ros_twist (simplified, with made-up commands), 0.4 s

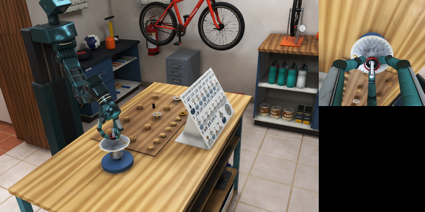R 637 -257 164, 1 0 -100, -100 7 -1, 37, tips 0 -26 153, 23 13 152, -24 14 152. Base. Camera 1486 -1037 849, -53 72 -45, 82 57 -7

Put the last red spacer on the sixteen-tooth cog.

twist: {linear: {x: 0.000, y: 0.000, z: -0.006}, angular: {x: 0.00, y: 0.00, z: 0.00}}
gripper: {position: 0.022}
thumb: {thumb_x: 0.000, thumb_y: 0.000, thumb_z: 0.000}
index: {index_x: 0.000, index_y: 0.000, index_z: 0.000}
middle: {middle_x: 0.000, middle_y: 0.000, middle_z: 0.000}
cmd_vel: {linear: {x: 0.000, y: 0.000}, angular: {z: 0.000}}
